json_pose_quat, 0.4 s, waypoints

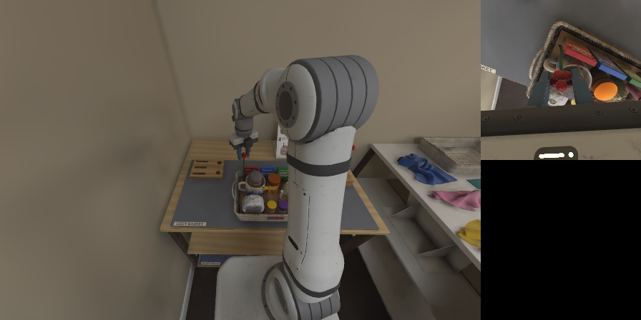R 528 116 261, 0 -1 -100, 46 -89 1, 30. Base. Camera 6 148 748, 71 -2 -70, -3 -100 0
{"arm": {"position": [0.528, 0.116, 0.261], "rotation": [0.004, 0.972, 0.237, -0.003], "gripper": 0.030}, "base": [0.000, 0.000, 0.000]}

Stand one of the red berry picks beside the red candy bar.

{"arm": {"position": [0.527, 0.117, 0.254], "gripper": 0.001}}
